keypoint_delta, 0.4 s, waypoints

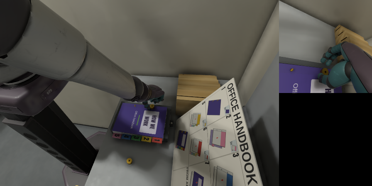R -19 520 420, -2 100 1, 58 0 82, 26, tips 15 26 124, 24 67 126, 6 68 125, -10 40 66, -21 39 59. Base. Camera 586, -10 72 68, 99 13 0

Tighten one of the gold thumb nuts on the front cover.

R503497492544500487464500509t500500500i500500500r500500500l500500501 B500500500
